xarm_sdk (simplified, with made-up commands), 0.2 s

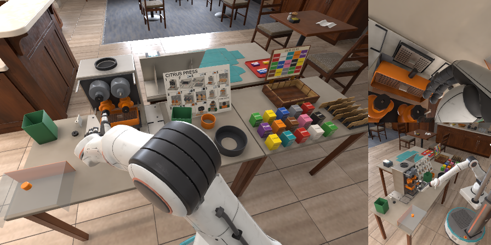R 409 717 229, 82 58 1, -14 22 -97, 39, tips 21 36 176, 33 96 178, 9 97 178, -14 56 91, -31 56 83. Base. Camera 15 187 827, 63 23 -74, 34 -94 0
arm.set_servo_cartesian([409.2, 717.1, 229.0, -89.4, 15.1, -54.6])
arm.set_gripper_position(243)
arm.move_thumb(20.9, 36.2, 176.3)
arm.move_index(33.3, 96.3, 177.9)
arm.move_middle(9.1, 96.6, 177.9)
arm.move_ring(-13.9, 56.3, 90.6)
arm.move_little(-30.7, 56.5, 83.1)
base.move(0.0, 0.0, 0.0)

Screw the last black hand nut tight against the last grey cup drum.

arm.set_servo_cartesian([400.5, 720.2, 228.6, -89.3, 14.5, -52.4])
arm.set_gripper_position(289)
arm.move_thumb(20.9, 30.2, 176.3)
arm.move_index(33.3, 102.8, 177.9)
arm.move_middle(9.1, 102.6, 177.9)
arm.move_ring(-13.9, 56.5, 92.8)
arm.move_little(-30.4, 56.1, 84.1)
